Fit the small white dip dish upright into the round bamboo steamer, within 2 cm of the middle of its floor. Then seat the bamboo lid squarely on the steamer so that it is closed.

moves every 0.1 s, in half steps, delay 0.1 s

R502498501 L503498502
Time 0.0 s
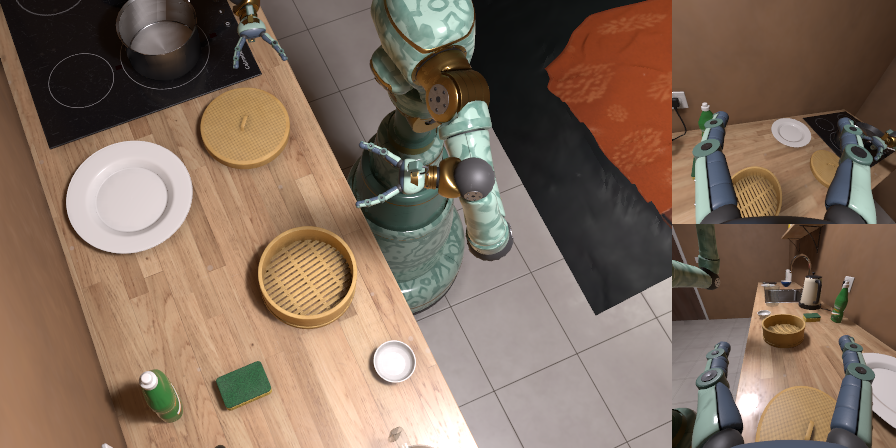C566 R468837484524509403404491475083t500451596i500549597e490858574 L515785393401507508507485599083t500550596i500451597e577842390

Lt500502499i500498499
Lt500509496i500491496
Lt500517489i500483489
Lt500520485i500480485
Lt500515486i500484486
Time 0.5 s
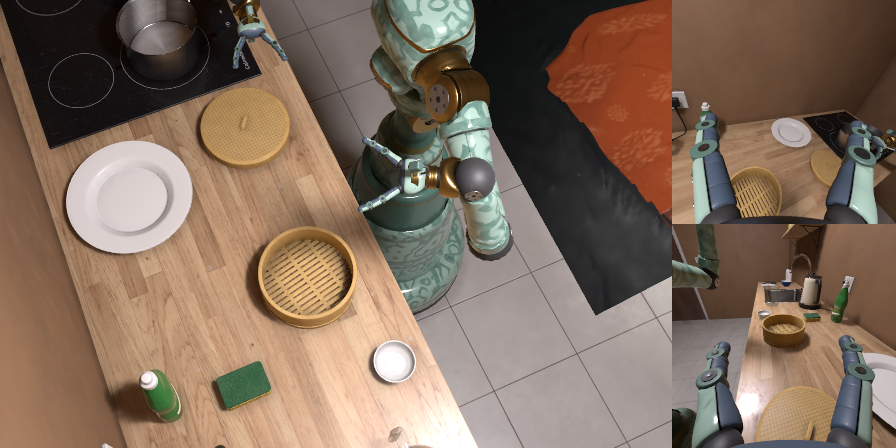C566 R468837484524509403404492475083t500451596i500549597e490858574 L516785393401507508507485599083t500561590i500440592e577842390

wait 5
Lt500504496
hold
hold
hold
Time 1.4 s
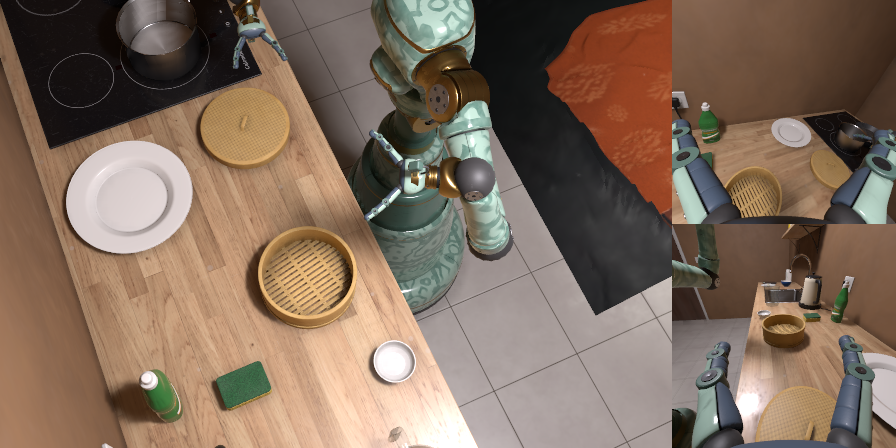C566 R468837484524509403404492475083t500451596i500549597e490858574 L516785393401507508507485599083t500570582i500430582e577842390

hold
L507516492499498497500t500489509i500511508
L513536482500498493500t500488510i500512509
L521558468500496488500i500512509
L527572458500494484500t500500499i500504503
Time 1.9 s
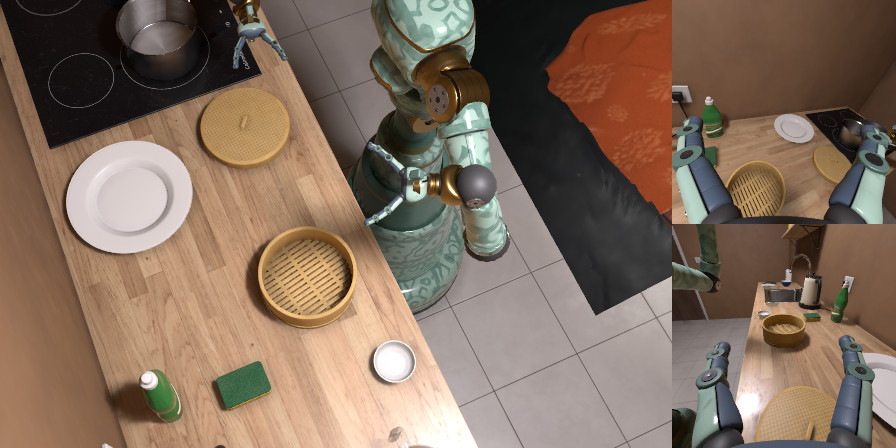C566 R468837484524509403404492475083t500451596i500549597e490858574 L517790390401511507505485599083t500561589i500438589e576845391

L530582453499492481500t500498501i500503502
L531586451499490478500t500498501i500502501
L531588451500490477500
L531588451499490474500
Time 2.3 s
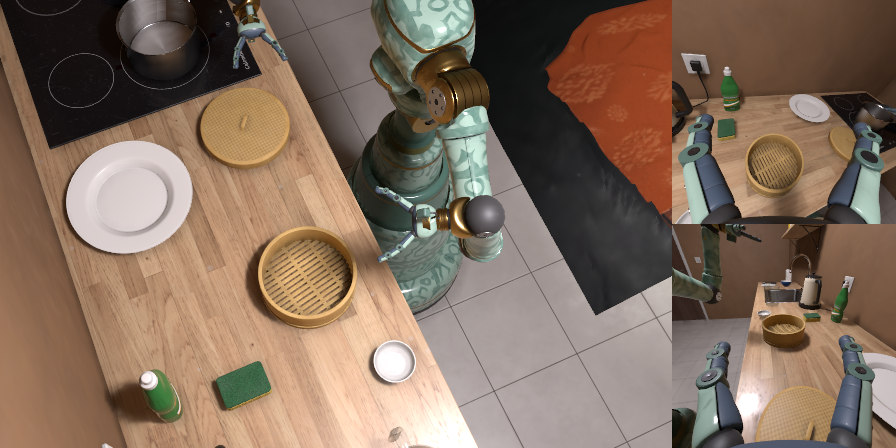C566 R468837484524509403404492475083t500451596i500549597e490858574 L523808379403525501497485599083t500559591i500442592e575856395

L531588451499490474500e530526524
L531586451499488474500e541520524
L531586451499488474500
L529586450500488472500
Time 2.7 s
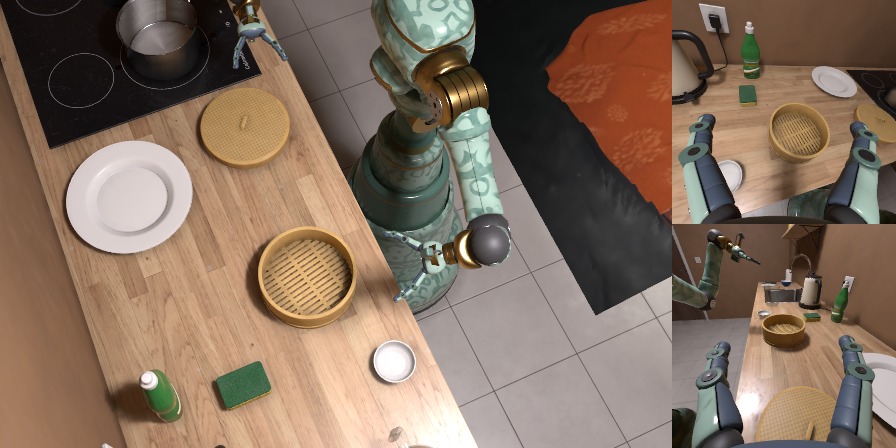C566 R468837484524509403404492475083t500451596i500549597e490858574 L530828368410543493486487598083t500558592i500443592e581862401

L528588452498488471500
L527588453497490473500
L526590455499490474500
L524592456501490475500
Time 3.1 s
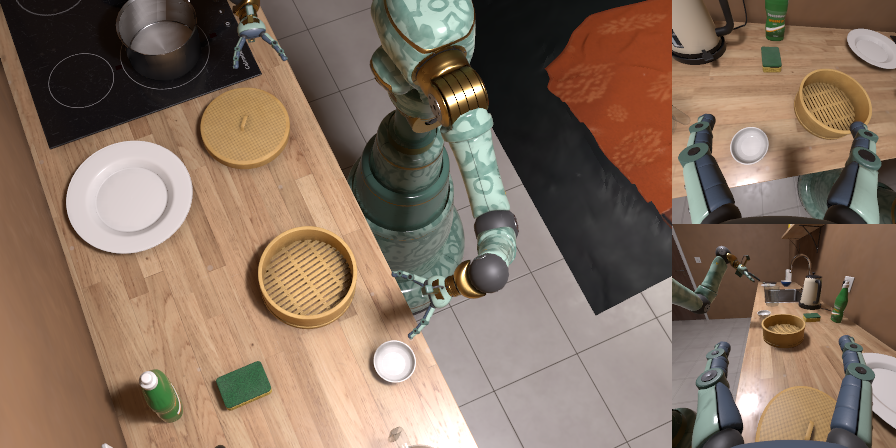C566 R468837484524509403404491475083t500451596i500549597e489858574 L536847357421560486477492597083t500558592i500443592e586865405

L517594459500490477500
L512594463499490478500
L506594471498492480500e497514512
L502588478498492483500e491516511
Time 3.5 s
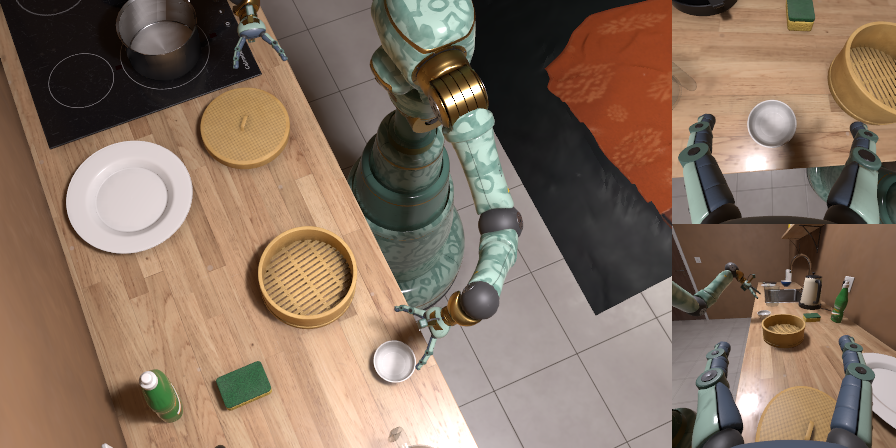C566 R468837484524509403404492475083t500451596i500549597e490858574 L539866349432571481469496595083t500558592i500443592e588867408

L495568488500494488500
L496544495500496493500
L497520501
hold
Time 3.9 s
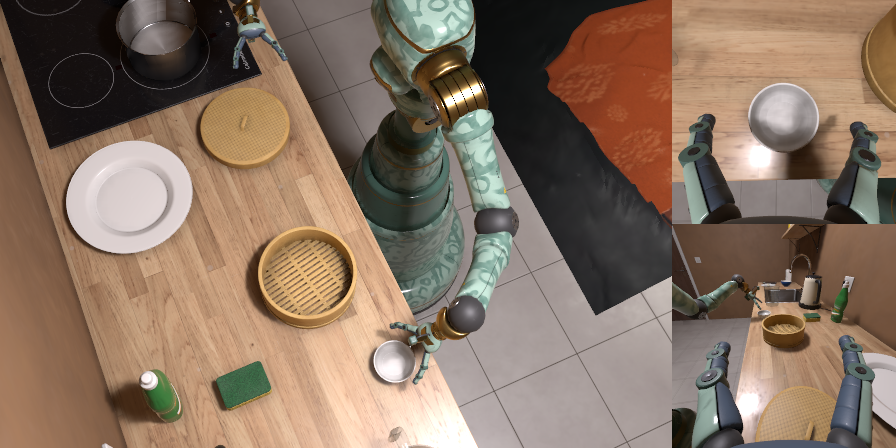C566 R468837484524509403404492475083t500451596i500549597e490858574 L538882345441577478465500594083t500558592i500443592e587870409

hold
L502498501
hold
L500502500
L496516500
L491534499
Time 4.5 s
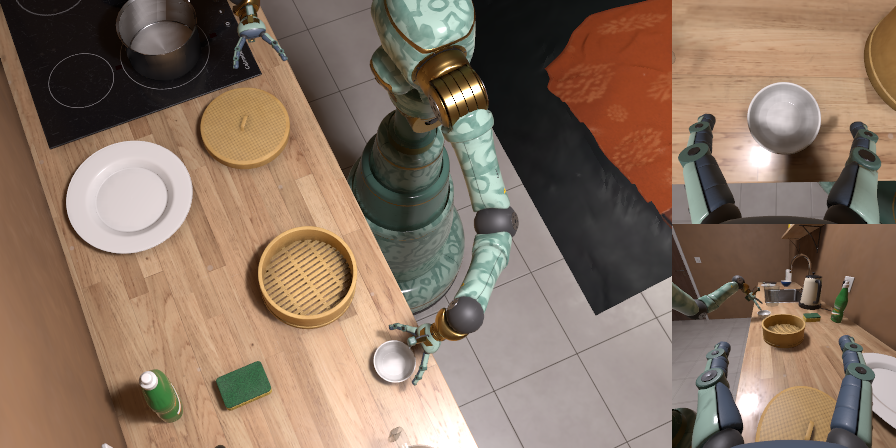C566 R468837484524509403404492475083t500451596i500549597e490858574 L538883345441577478465500594083t500558592i500443592e587870410

L489544498498500499500
L490544497
L492536498
L494526499
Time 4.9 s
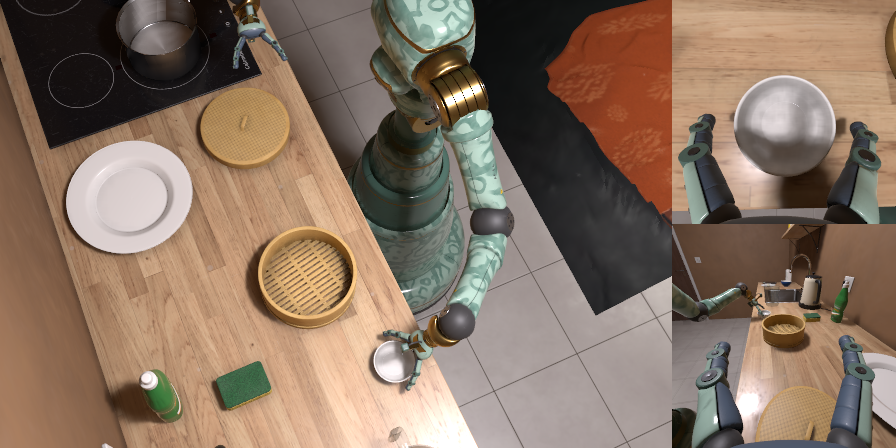C566 R468837484524509403404492475083t500451596i500549597e490858574 L535892344441578478465500594083t500558592i500443592e585872411

L497512501
Le490504501
hold
Lt500490505i500512505
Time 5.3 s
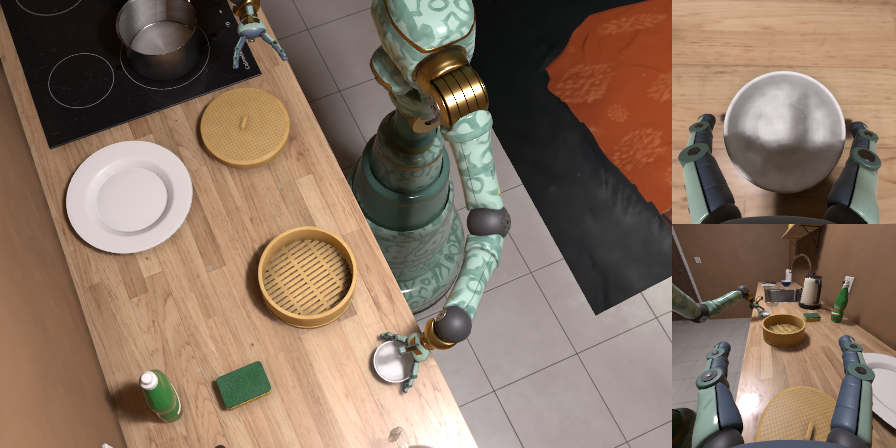C566 R468837484524509403404491475083t500451596i500549597e490858574 L535895344441578477465500594083t500558592i500443592e584873411

Lt500489505
Lt500489504i500511504
Lt500494501i500509501
Lt500506498i500503501
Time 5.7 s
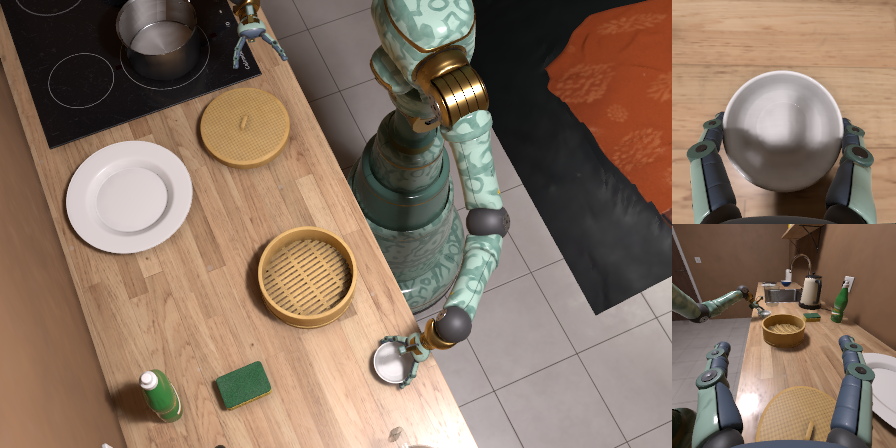C566 R468837484524509403404492475083t500451596i500549597e490858574 L535895344441578478465500594082t500547596i500454596e584873411

Lt500501500i500512503
Lt500492503i500520504
Lt500485504i500527502
hold
Lt500481505i500528498
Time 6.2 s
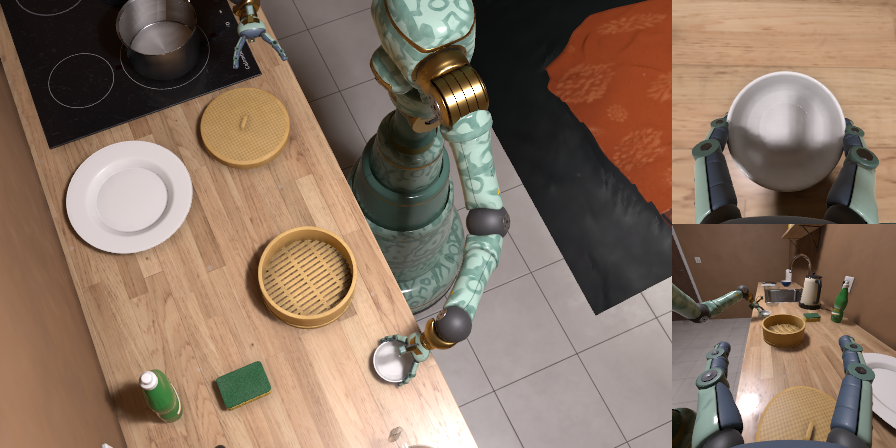C566 R468837484524509403404491475083t500451596i500549597e490858574 L535894344441578477465501594078t500548596i500459598e584873411

hold
Lt500483505
hold
L501492503
L498476503
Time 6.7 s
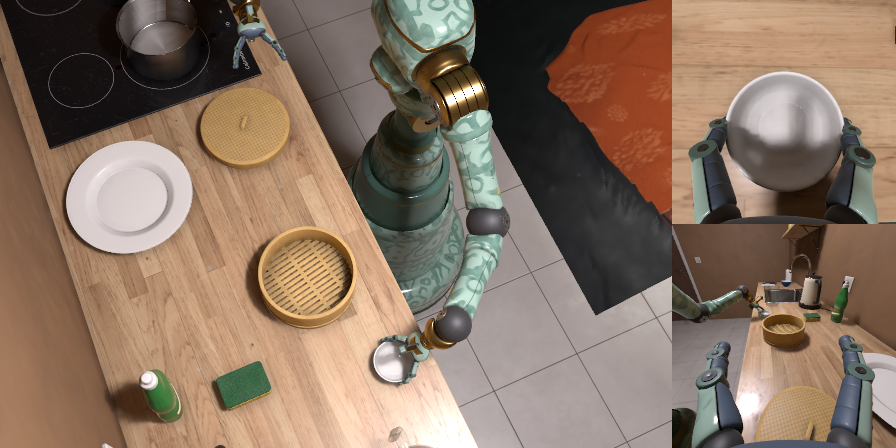C566 R468837484524509403404492475083t500451596i500549597e490858574 L535894344441578478465500594078t500548596i500459597e584873411

L493452508
L490428513
R502500504 L479416525
L462416540e492490486
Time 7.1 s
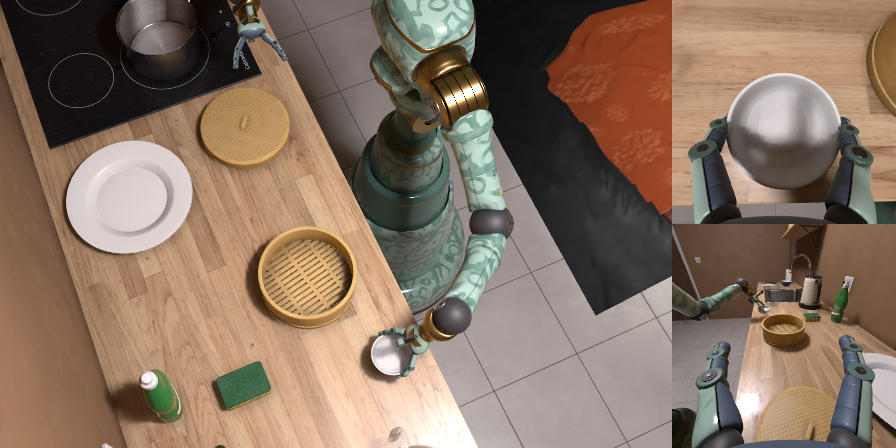C566 R468837484524509403404492475083t500451596i500549597e490858574 L533885346441578478465500594077t500548597i500460597e585871410

L447434559e483500493
L433460570e479508499
L428482576502502501500e476514505
L427494577e473516507
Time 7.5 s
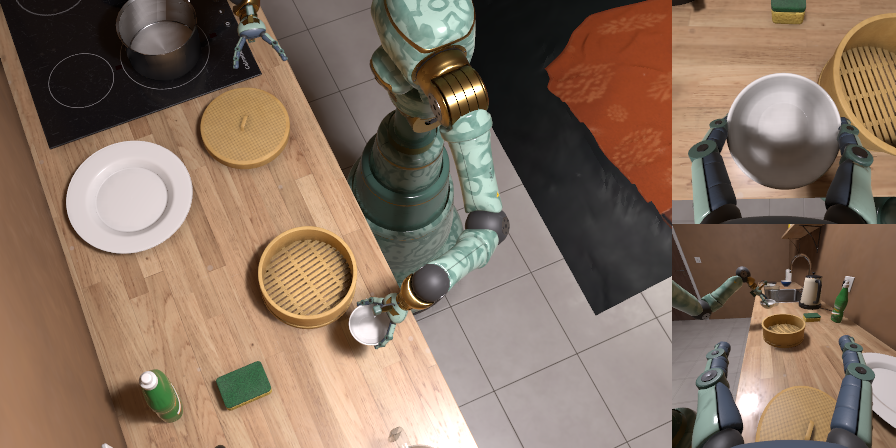C566 R468837484524509403404492475083t500451596i500549597e490858574 L520872359441578478465501594077t500548597i500460597e583870408

L426502579e468516507
L424504578e465516505
L428502576e459514503
L431502573e453514505
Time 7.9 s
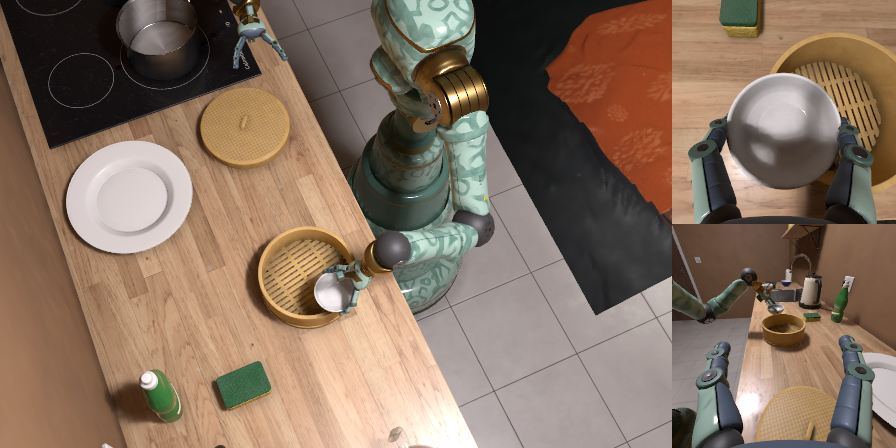C566 R468837484524509403404492475083t500451596i500549597e490858574 L504872375441578478466500594077t500548597i500460597e576874410

L443502562
L458500545
L478500526
L491500511
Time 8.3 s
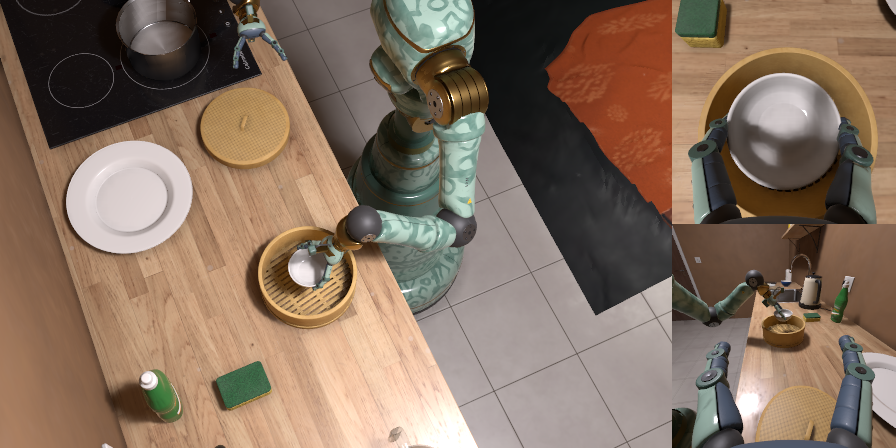C566 R468837484524509403404492475083t500451596i500549597e490858574 L492873387441578478466500594077t500548597i500460597e568876410

L501498503t500484503i500528499
hold
hold
hold
hold
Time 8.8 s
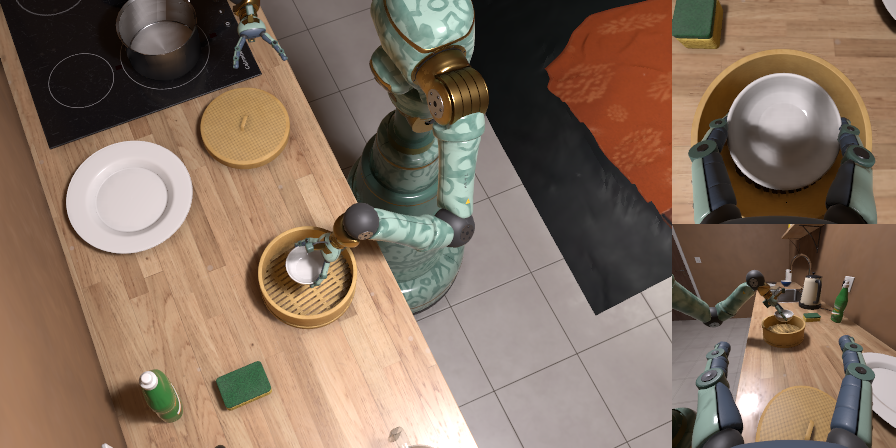C566 R468837484524509403404492475083t500451596i500549597e490858574 L492873388441578479466500594077t500547597i500460597e567876410

L504498500
hold
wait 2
L502516501
L502534501
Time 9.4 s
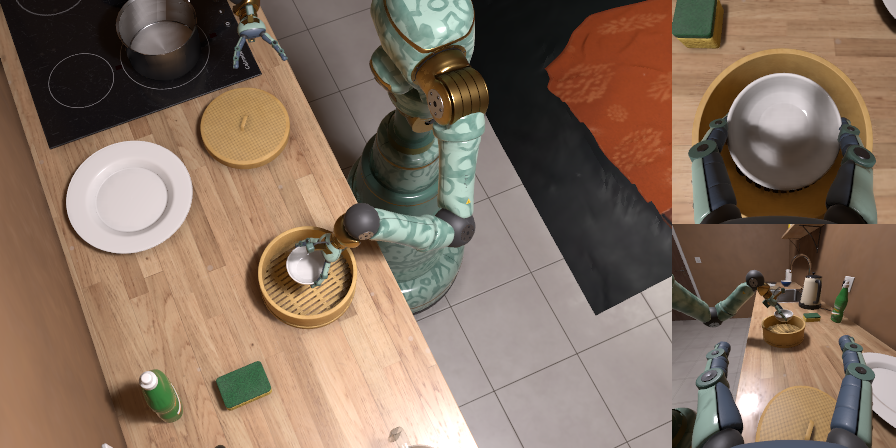C566 R468837484524509403404492475083t500451596i500549597e490858574 L492873387441578479466500594077t500547597i500460597e567876410

L502548501e512518523
L502554501e512520528
L502548501
L502538501t500486504i500529499
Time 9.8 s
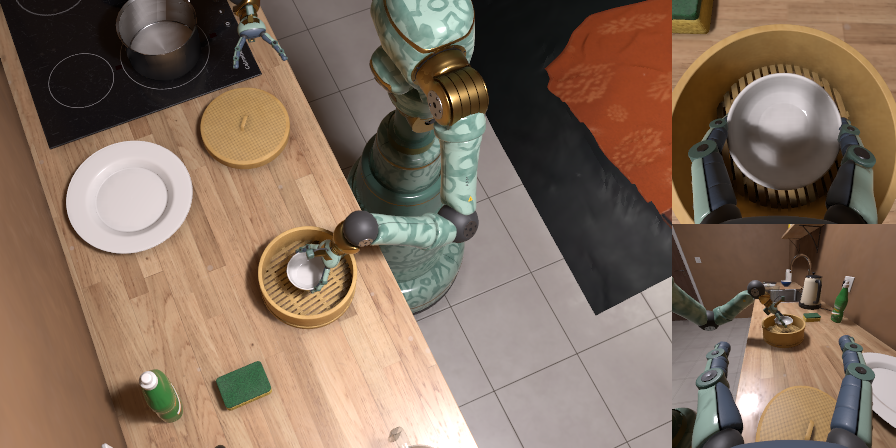C566 R468837484524509403404492475083t500451596i500549597e490858574 L492882387441578479466500594077t500547597i500460597e570879415

L502526501
L502518501t500489503i500522501
L503510502t500495502i500507501
Lt500499500i500498500
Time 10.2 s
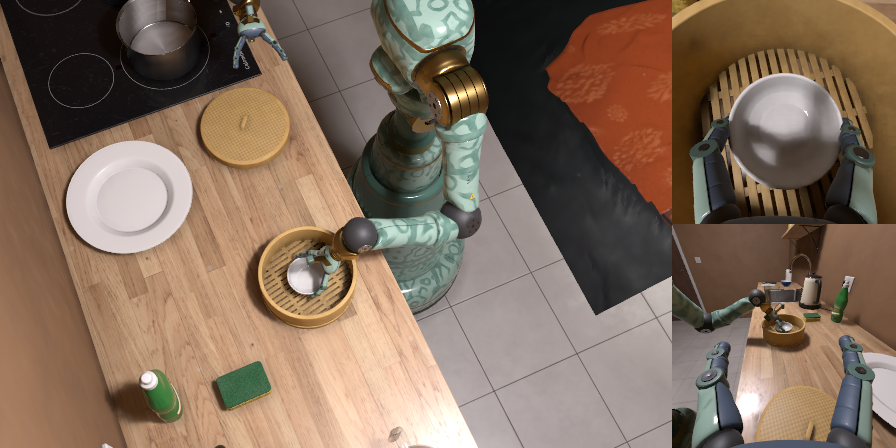C566 R468837484524509403404492475083t500451596i500549597e490858574 L492889387441578479466500594077t500549596i500461597e572881417

Lt500502500i500496500
Lt500504499i500495500
Lt500508496i500487497
Lt500508495
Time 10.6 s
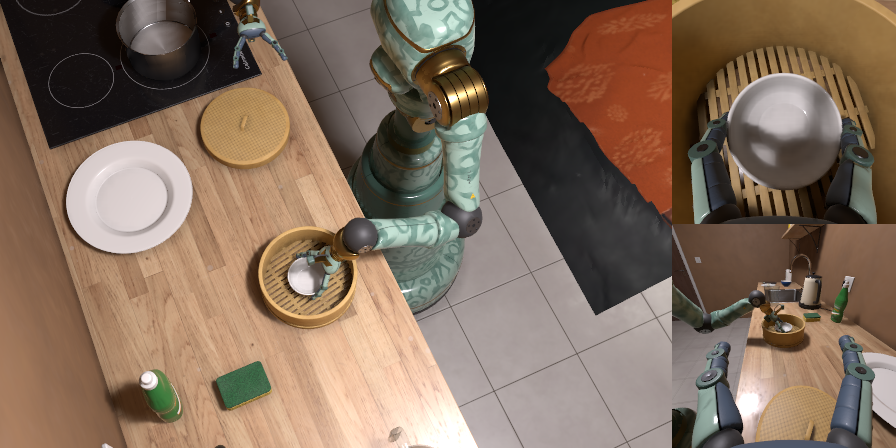C566 R468837484524509403404492475083t500451596i500549597e490858574 L492890388441578479466500594083t500552596i500456597e572881418

Lt500504497i500493498
Lt500498501i500498499
Lt500496502
hold
hold
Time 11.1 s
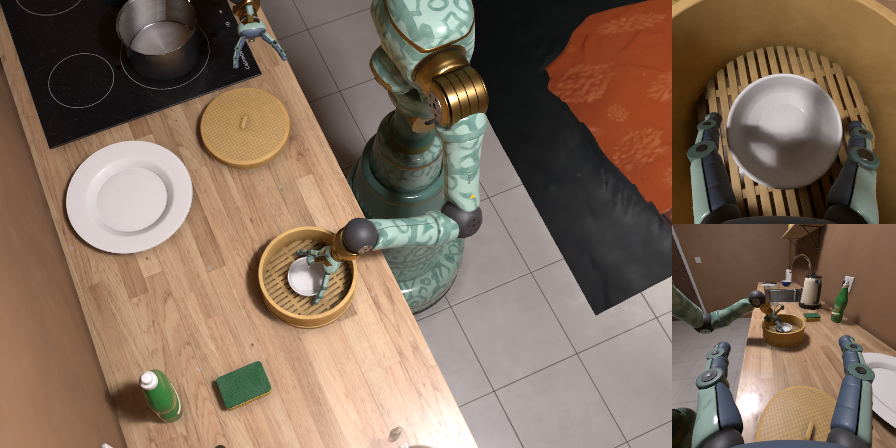C566 R468837484524509403404492475083t500451596i500549597e490858574 L492890388441578479466500594083t500555593i500446594e572881418

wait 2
R497518501509504501500t500508500i500488500 L506480501
R491536499519508499500t500512500 L512458503
R487548499528512500500t500511500i500489500 L521432503e496486479
R485550498532516500500t500509499i500490499 L530416497e496480472
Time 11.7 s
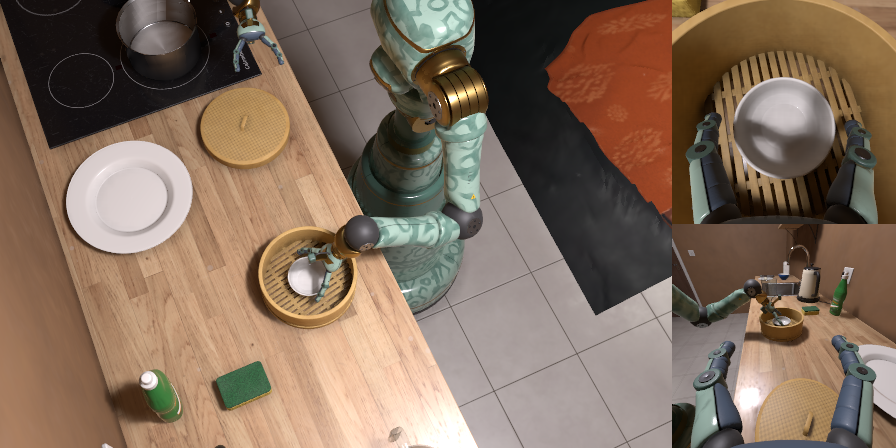C566 R467841484522515404403493477072t500457597i500540598e490857575 L493886388441578479466500594083t500554594i500446594e572880416

R487550499533518499500t500507500i500489500 L541412482e501472466
R488548497533516499500t500506500i500489500 L549418464e508466463
R488546497535516500500t500505500i500488500 L558430448e516466465
R488546497535516500500t500506500i500489500 L562438439e518468469
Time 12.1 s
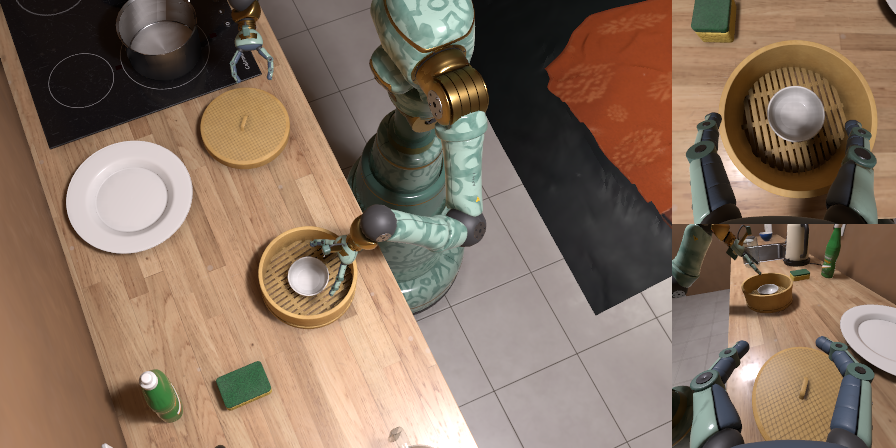C566 R463853483511538408401498488051t500467597i500529597e488851577 L501868384441578479466500594083t500554594i500446594e573874409

R489546498535516500500t500507500i500489500 L562442434e529458466
R488546497535516500500t500508500i500494500 L560444433e536450466
R487550499535516500500t500508500i500495500 L558448437e531452472
R485552498533516499500t500505499i500493498 L555452442e530452476
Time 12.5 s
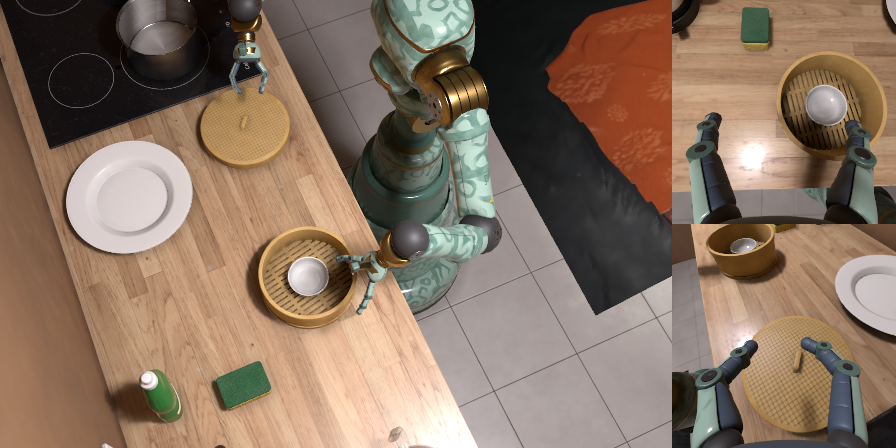C566 R460863483500561420400500500032t500475597i500518597e484851574 L513855370441578479466500594083t500554594i500446594e579865402

R487548499529514498500t500516495i500475489 L541462457e525460482
R489538498521510501500t500505500i500500499 L528474472
R496522500512504500500t500502500i500501500 L514486488
Rt500497502i500513504
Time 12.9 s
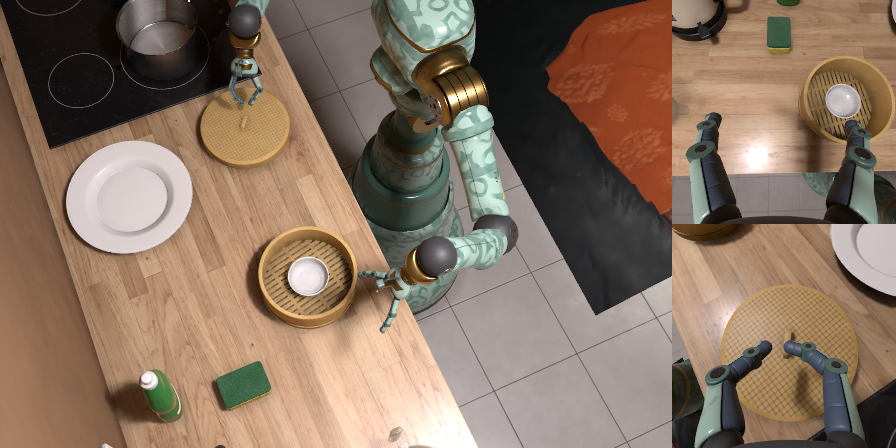C566 R457874482494576435400500510004t500487594i500503592e481853568 L522848360441578479466500594083t500554594i500446594e583857398

hold
Ri500505502
Ri500502501
hold
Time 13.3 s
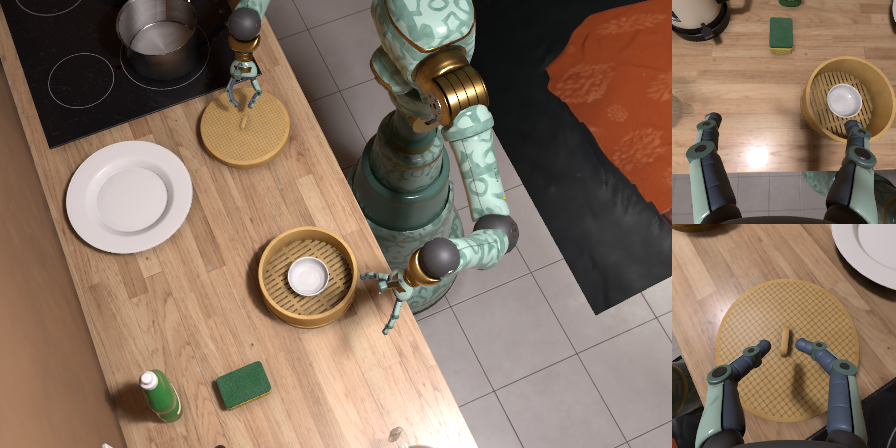C566 R456875482494577437400500510019t500484596i500514596e481853568 L523847360441578479466500594083t500554594i500446594e583857398

R502498504
L502498504
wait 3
R502518497 L501498503
R501536491499498502500
